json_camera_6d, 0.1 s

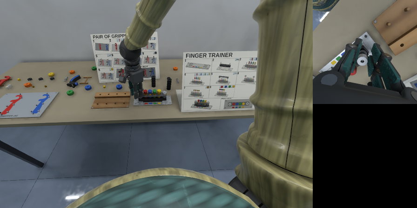R -106 -59 662, 0 70 72, -60 -58 55, 24. Base. Head -17 46. Camera 511, 0 -70 -72
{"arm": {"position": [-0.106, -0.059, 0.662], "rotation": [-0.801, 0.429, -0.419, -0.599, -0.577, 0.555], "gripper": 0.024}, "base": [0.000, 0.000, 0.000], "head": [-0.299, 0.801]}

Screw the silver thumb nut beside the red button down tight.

{"arm": {"position": [-0.110, -0.066, 0.669], "rotation": [-0.991, 0.096, -0.096, -0.136, -0.714, 0.687], "gripper": 0.020}, "base": [0.000, 0.000, 0.000], "head": [-0.298, 0.801]}
